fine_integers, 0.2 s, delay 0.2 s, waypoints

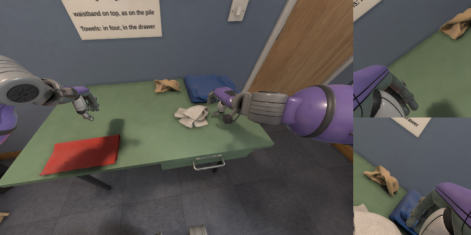R 510 -215 905, 34 4 -94, 93 11 34, 34, tips 15 22 124, 21 72 125, 4 72 126, -13 72 121. L 522 247 933, 0 0 -100, -100 0 0, 32, tips 15 -23 124, 21 -70 125, 4 -71 125, -12 -71 122. Base. Head -9 49. Camera 181 -12 1246, 65 -10 -75, -15 -99 0
50994,-21489,90539,19216,21567,3821,3423,1501,2234,12432,2131,7155,12517,396,7159,12563,-1281,7217,12119,52248,24747,93319,-22169,22239,-30,3203,1512,-2343,12410,2118,-7021,12550,401,-7072,12515,-1246,-7077,12154,0,0,0,-1516,8507

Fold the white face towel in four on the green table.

50877,-18942,88039,17080,20832,6406,3418,1509,2217,12433,2128,7158,12515,399,7162,12560,-1281,7122,12113,52178,24752,93359,-22199,22262,-147,3283,1506,-2351,12410,2125,-7049,12493,449,-7086,12476,-1231,-7129,12191,21,30,-1,-1646,8506
